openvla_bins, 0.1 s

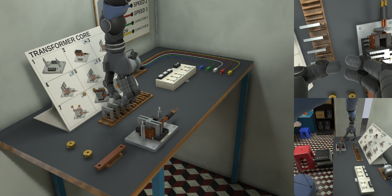R -87 12 1010, 5 89 46, 68 30 -67, 6, tips 0 -15 159, 15 14 161, -15 13 160. Camera 1390, -5 -89 -46

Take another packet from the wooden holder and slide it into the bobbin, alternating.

123 127 131 129 156 142 10 128 128 128 128 128 128 128 128 128
